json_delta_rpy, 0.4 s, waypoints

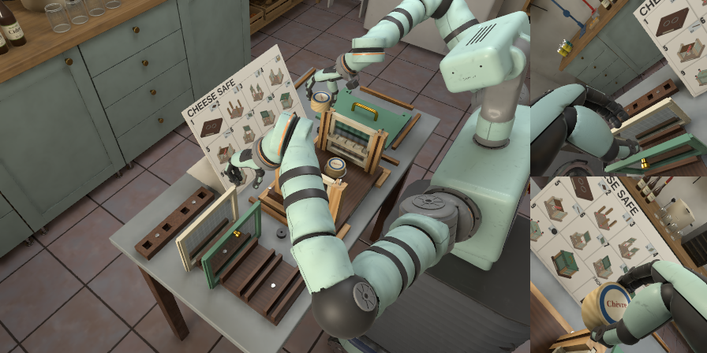R 502 -29 237, 0 0 -100, 99 12 0, 50, tips 14 7 105, 20 70 105, 5 70 105. L 457 357 278, 0 0 -100, -96 -28 0, 26, tips 12 -20 105, 20 -59 106, 6 -58 105. Base. Camera 99 760 917, 40 -52 -76, -80 -60 0

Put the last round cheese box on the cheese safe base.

{"right": {"position": {"x": -65.0, "y": 87.4, "z": -96.1}, "rotation": {"roll": 0.1, "pitch": 0.4, "yaw": 12.4}, "grip": 0.44, "thumb": {"thumb_x": 0.8, "thumb_y": 12.9, "thumb_z": -1.0}, "index": {"index_x": -0.9, "index_y": -7.4, "index_z": -0.3}, "middle": {"middle_x": 0.1, "middle_y": -5.7, "middle_z": -0.9}}, "left": {"position": {"x": 0.0, "y": 0.2, "z": 0.0}, "thumb": {"thumb_x": 0.1, "thumb_y": 0.6, "thumb_z": 0.0}, "index": {"index_x": 0.0, "index_y": -0.1, "index_z": 0.0}, "middle": {"middle_x": 0.0, "middle_y": -0.1, "middle_z": 0.0}}}
